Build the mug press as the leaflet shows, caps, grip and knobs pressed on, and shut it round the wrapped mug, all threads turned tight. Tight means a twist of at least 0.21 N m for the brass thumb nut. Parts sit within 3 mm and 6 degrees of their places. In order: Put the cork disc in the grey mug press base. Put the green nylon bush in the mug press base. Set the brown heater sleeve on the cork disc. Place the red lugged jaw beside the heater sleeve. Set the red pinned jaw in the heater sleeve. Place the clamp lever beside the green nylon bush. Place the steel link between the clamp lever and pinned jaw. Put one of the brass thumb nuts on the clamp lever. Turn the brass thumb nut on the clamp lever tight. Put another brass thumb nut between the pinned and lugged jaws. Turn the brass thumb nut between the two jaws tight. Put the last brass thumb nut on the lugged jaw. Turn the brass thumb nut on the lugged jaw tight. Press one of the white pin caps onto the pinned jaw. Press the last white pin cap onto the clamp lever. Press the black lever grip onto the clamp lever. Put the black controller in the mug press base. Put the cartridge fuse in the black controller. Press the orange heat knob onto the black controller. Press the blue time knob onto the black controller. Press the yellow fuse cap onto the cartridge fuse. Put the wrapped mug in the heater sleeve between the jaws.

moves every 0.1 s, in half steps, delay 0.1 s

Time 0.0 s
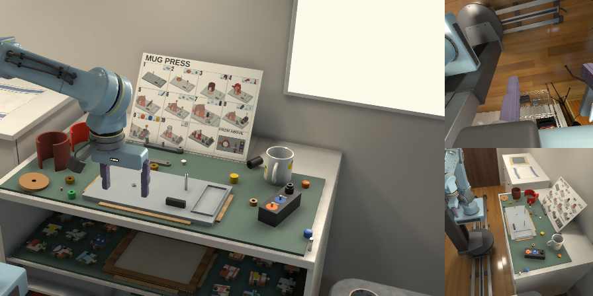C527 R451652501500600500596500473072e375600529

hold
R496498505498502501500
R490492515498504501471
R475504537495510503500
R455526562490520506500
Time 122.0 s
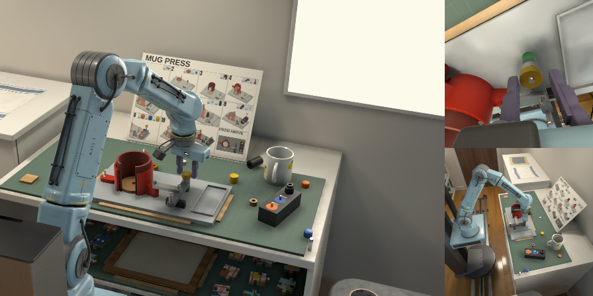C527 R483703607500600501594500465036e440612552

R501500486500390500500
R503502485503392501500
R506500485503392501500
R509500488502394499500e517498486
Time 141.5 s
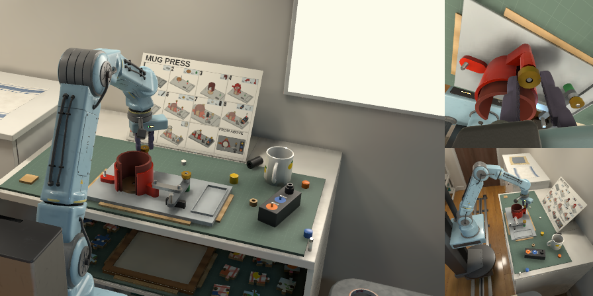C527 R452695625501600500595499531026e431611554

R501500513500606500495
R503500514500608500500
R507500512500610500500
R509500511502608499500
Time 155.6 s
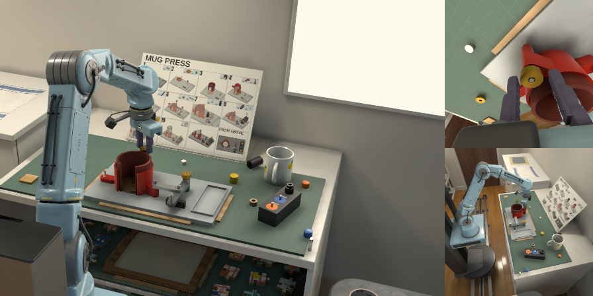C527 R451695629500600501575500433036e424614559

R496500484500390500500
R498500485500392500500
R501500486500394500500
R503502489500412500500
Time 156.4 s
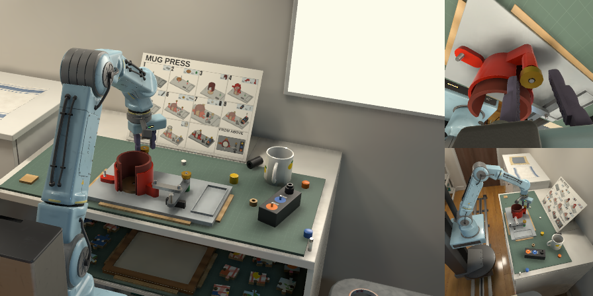C527 R452695624501600500584499555036e433611553

R499500507500552500500
R496500509500578500500
R497500511500598500500
R500500512500606500495
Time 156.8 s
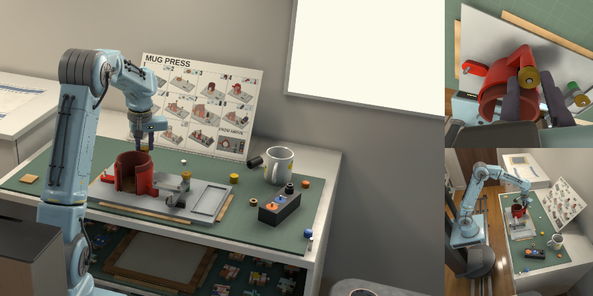C527 R451695625501600500599499513026e430612555

R502500512500608500500
R504500511500610500500e469510518
R506500510500606500500
R507498508500590500500
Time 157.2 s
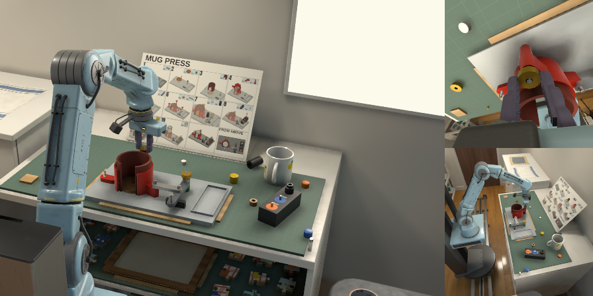C527 R452695627500600500584500446025e425614558

R507498505500564500500
R504498503500534500500
R501498502502508499510
R497498502500478500500
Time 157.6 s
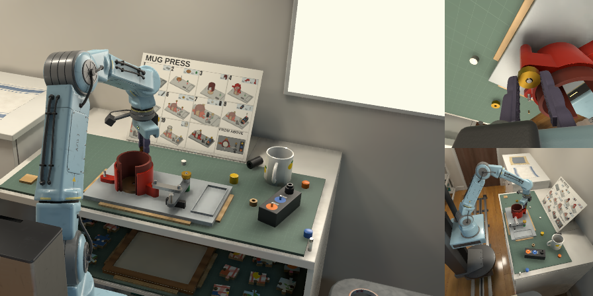C527 R453695629500600501547501412025e422615560

R491500500499448498500
R491502496499420498500
R489500488500400500500
R494500485500394500500
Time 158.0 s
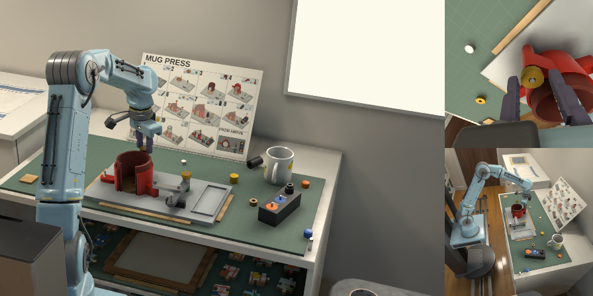C527 R451695628501600501581500441036e425614558

R496500484500392500500
R498500485498392501500
R501500486498396501500
R505502488500410500500
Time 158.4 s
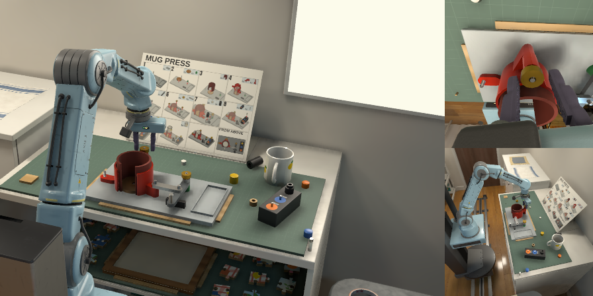C527 R450695625501600500600499507036e429612555

R507500492502432499500
R505500497500464500500
R504500503500494500487
R500500504500524500500
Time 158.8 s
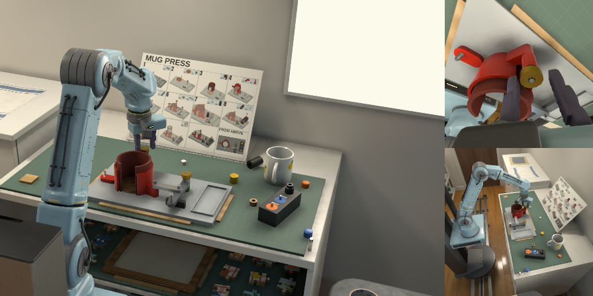C527 R452695624501600500583499555036e433611553

R498500505500550500500
R498500508500578500500
R497500511500600500500
R500500512500608500500
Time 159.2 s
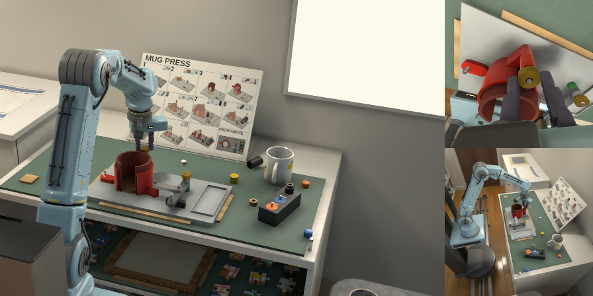C527 R451695625501600500597499524026e431612554

R502500512500610500495
R504500511500608500500e470510519
R506500510500604500500
R507500508502588499500
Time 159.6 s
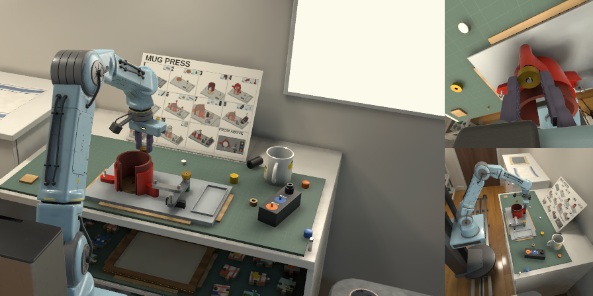C527 R452695627500600500584500445026e425614558

R507500505502564499500
R504500503500538500500
R503500501500510500510
R497500502500476500500
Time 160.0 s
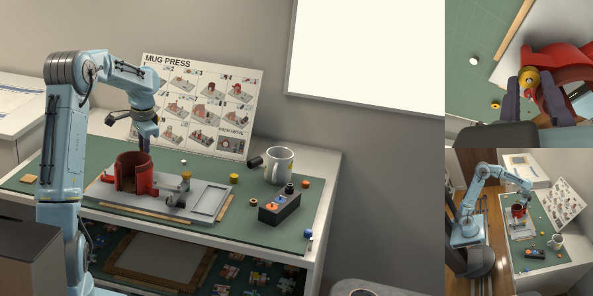C527 R453695629500600501546501411025e422615560

R491500500500448500500
R490500494500422500500
R490500490500400500500
R495500487500394500500
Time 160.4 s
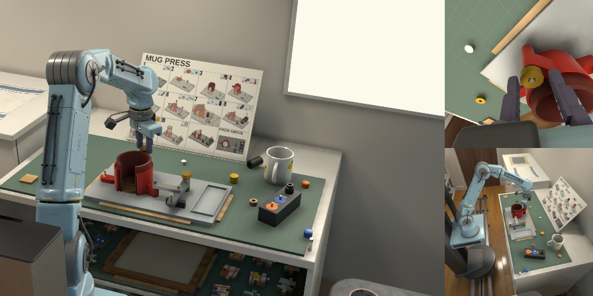C527 R451695628500600501574500433036e424614558

R497500486500392500500
R498500485500392500500
R500500484499396498500
R503500489499412498500
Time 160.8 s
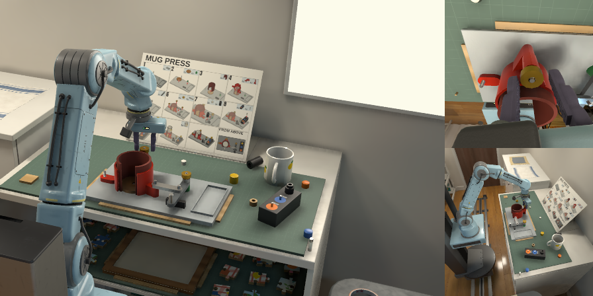C527 R450695625501600501598499518036e431612554

R506498494500434500500
R506500499500462500500
R504500500500492500487
R499500503500524500500
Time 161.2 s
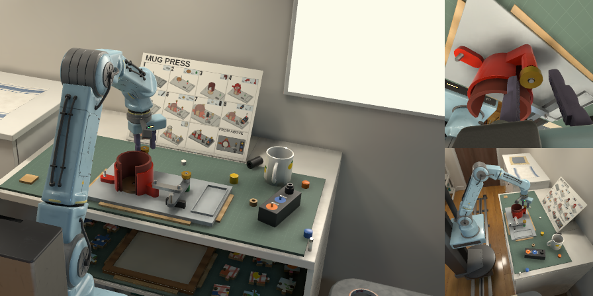C527 R452695624502600501583498556036e433611553

R498502505500552500500
R498500508500580500500
R497500511500600500500
R500500512500608500500
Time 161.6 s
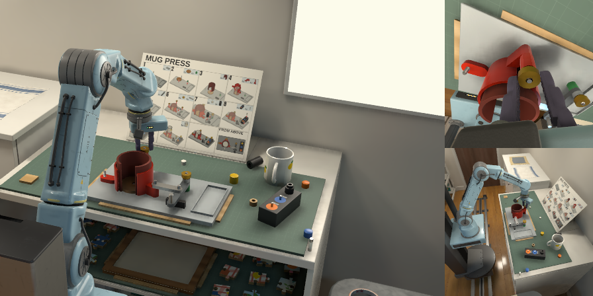C527 R451695625501600500597498523026e431612554

R501500511500604500495e471508518
R502500508500576500500
R503500505500552500500
R502500503500538500500
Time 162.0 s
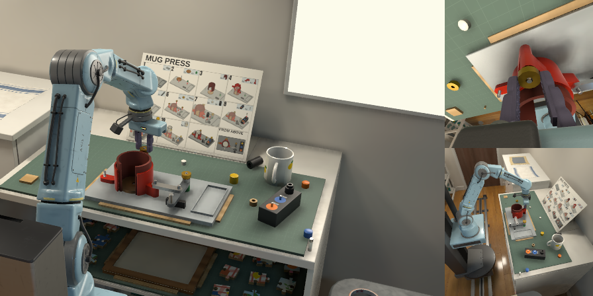C527 R452695627501600500589499454026e426613557

R502500503500536500500
R502500503500536500500
R504500503500538500500
R504500503502546499500
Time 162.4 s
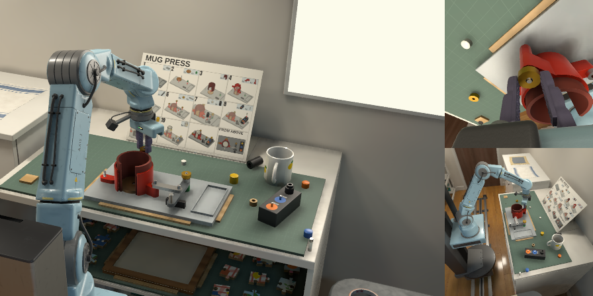C527 R452695628501600500569500428025e424614559

R504500503502550499500
R503500501500532500500
hold
R500500500500502500500
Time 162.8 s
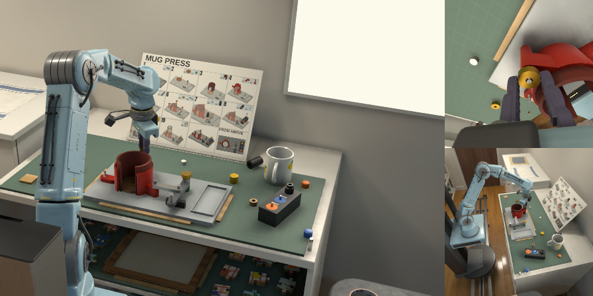C527 R453695629501600501547500412025e422615560

hold
hold
R496500500500474500510
R491500500500446500500
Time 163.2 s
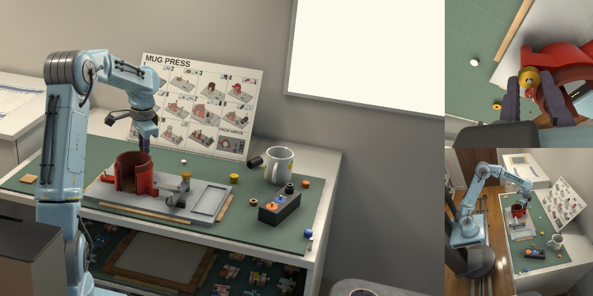C527 R453695629501600501548500412025e422615560

R489500497498420501500
R491500492498402501500
R494500485500394500500
R496500484500392500500
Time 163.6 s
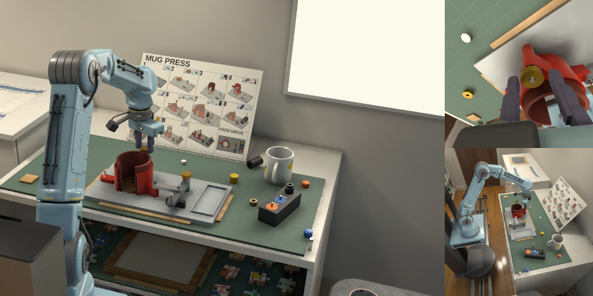C527 R451695628501600500586500449036e426614558

R498500485500390500500
R501500486500396500500
R503500489500412500500
R506498494500436500500
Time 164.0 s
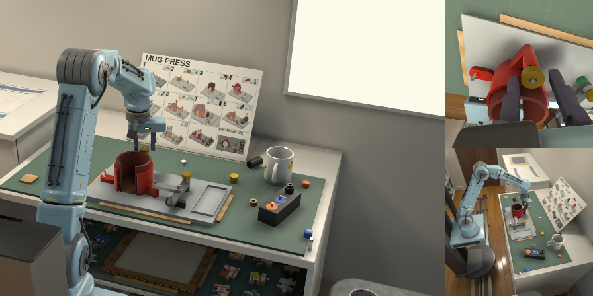C527 R450695625501600500596499528036e431611554

R505500497500462500500
R504500500500492500487
R502500503500524500500
R499502507500552500500
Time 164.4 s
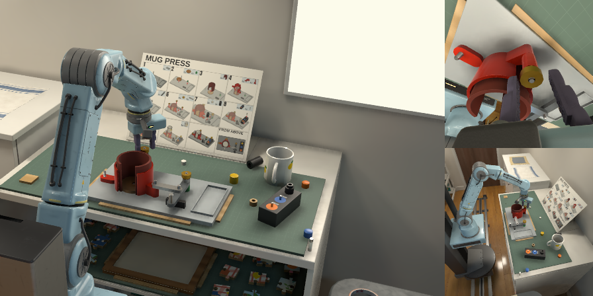C527 R452695624502600501583498555035e433611553

R496500509500580500500e477506513
R497500511500598500500e472508516
R498500513500606500500
R502500512500608500495
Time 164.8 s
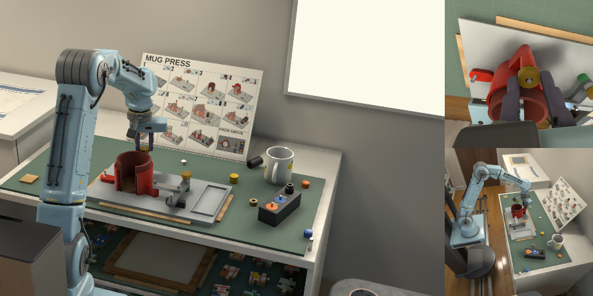C527 R451695626501600500600499503026e429612555

R504500511502608499500
R506500510502606499500
R507500508500588500500
R507500505500566500500
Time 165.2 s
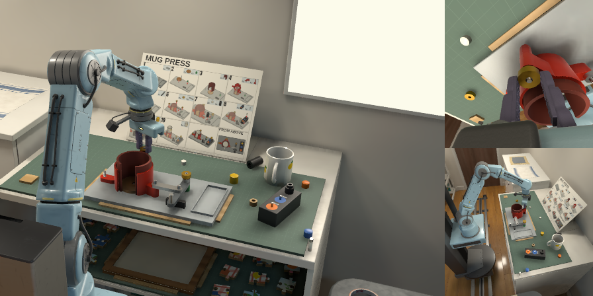C527 R452695628501600501571500430026e424614558

R504500503500536500500
R501500502500508500510
R496500500500476500500
R493500499500448500500
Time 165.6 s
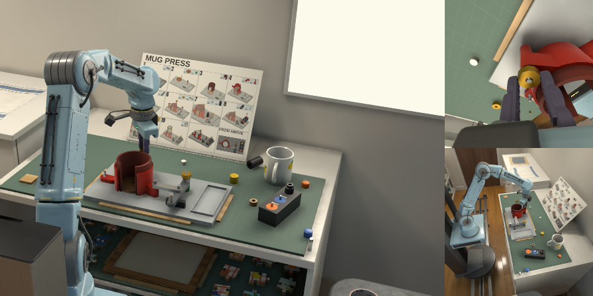C527 R453695629501600500547500412026e422615560

R491500496500420500500
R491500492500402500500
R492500486500394500500
R496500484500392500500
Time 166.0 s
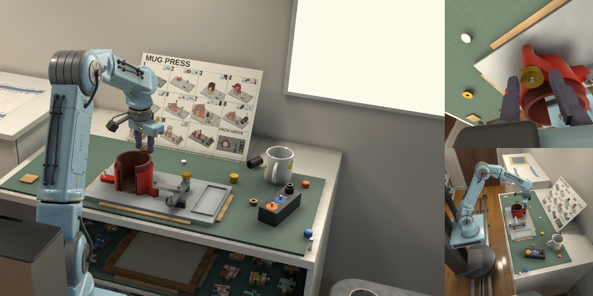C527 R451695628501600501586500449036e426614558

R498500485500392500500
R501500486498394501500
R505500488500414500500
R505500493500436500500
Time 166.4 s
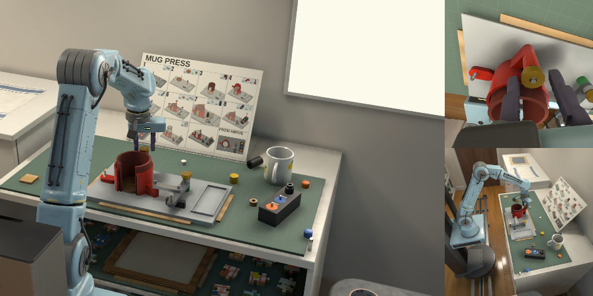C527 R451695624501600500593499536036e432611553

R505500497500464500500
R504500503500492500487
R502500503500524500500e488502507
R498500505500552500500
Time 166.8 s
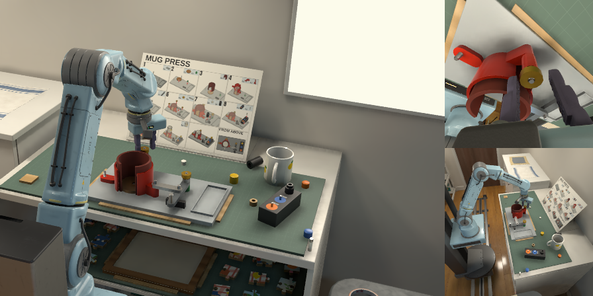C527 R452695624501600500585499553034e432611553

R496500509500580500500
R495500512500600500500
R498500513500608500500
R501500513500610500495
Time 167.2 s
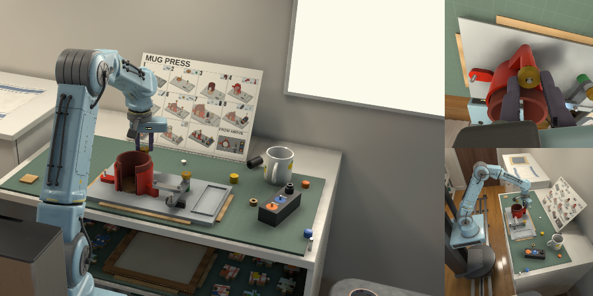C527 R451695625501600500600499504026e429612555

R504500511500608500500
R506498510502606499500
R507498508502586499500
R507498505500566500500
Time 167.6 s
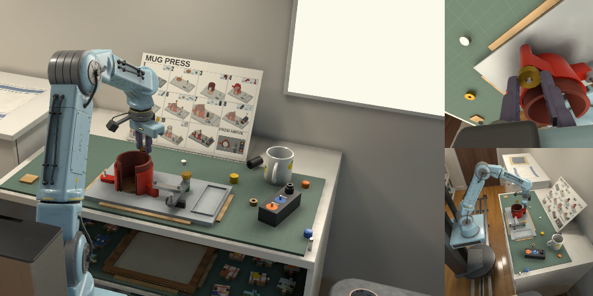C527 R452695628501600501571500430026e424614559

R504498503500538500500
R501498502500508500510
R496498500500476500500
R493500499500448500500
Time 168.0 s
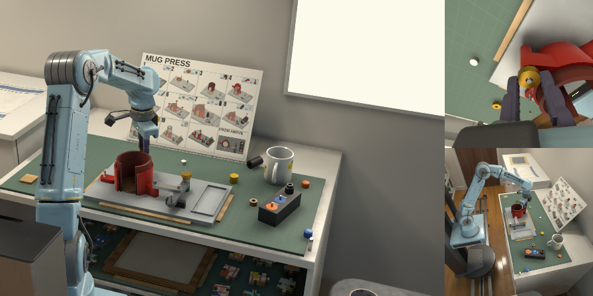C527 R453695629500600501549500413032e423615560

R491502496500422500500
R491500492500402500500
R492500486500392500500
R496500484500392500500
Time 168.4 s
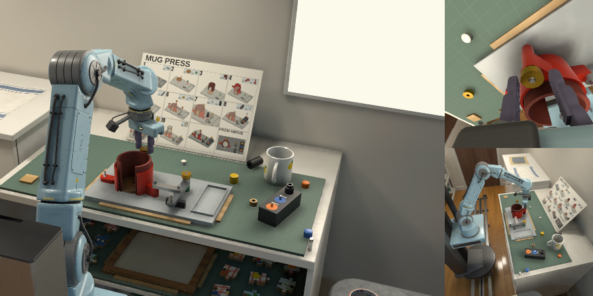C527 R451695628501600501591500459036e427613557

R498500485500392500500
R501500486500394500500
R505500488500414500500
R507500492500434500500
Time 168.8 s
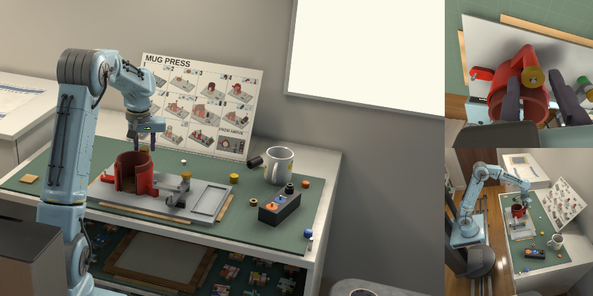C527 R450695625501600500596499527036e431612554

R505500497500464500500
R503500501500492500487
R500500504500524500500e488502507
R498500505500552500500
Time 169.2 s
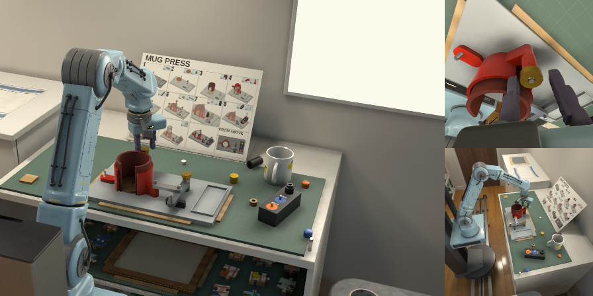C527 R452695624501600500584499555034e433611553

R495500507500580500500
R496500509500600500500
R498500513500608500495
R500500512500608500500
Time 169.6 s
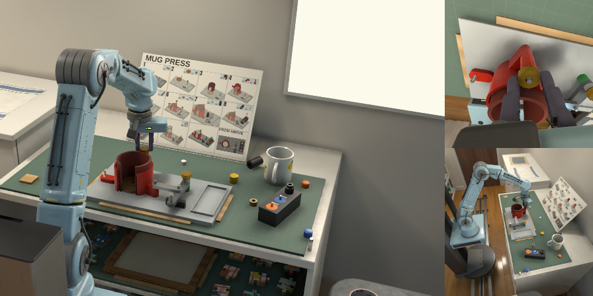C527 R451695626501600501600499503026e429612555

R504500511500610500500
R505500509500604500500
R507500508500590500500
R505500504500566500500
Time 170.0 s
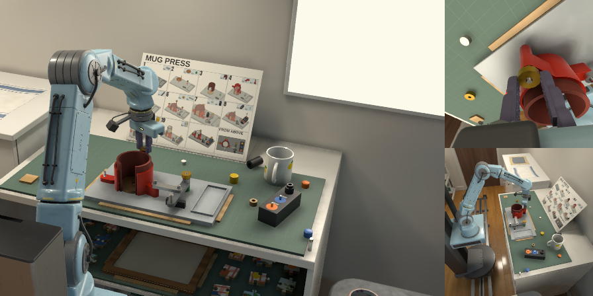C527 R452695628501600501571500430025e424614559

R504500503500538500500
hold
hold
R496500500500474500510
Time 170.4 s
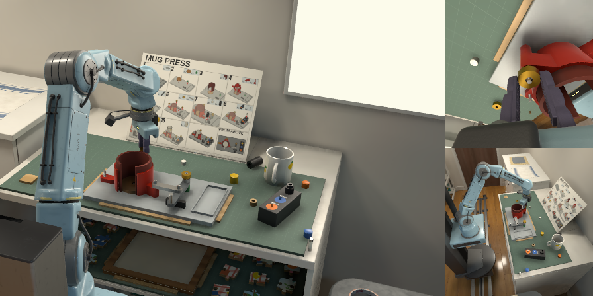C527 R453695629501600500546500411025e422615560

R491500500500446500500
R491500496500420500500
R491500489500402500500
R492500486500394500500
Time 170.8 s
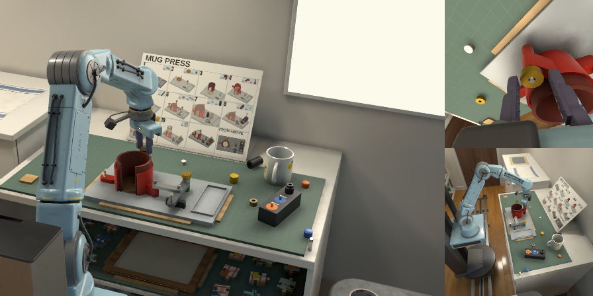C527 R451695628501600501581500441036e426613558

R494500485500392500500
R498500485500390500500
R503500485500396500500
R506500490500414500500
